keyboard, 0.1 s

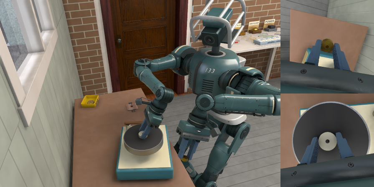R -25 640 761, -48 87 -9, -16 1 99, 39. L 128 588 565, -34 89 -30, -90 -40 -17, 27. Base. Camera 818, -3 50 87, 100 6 0

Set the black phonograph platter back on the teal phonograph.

R> f2 s1 x39 L> x27
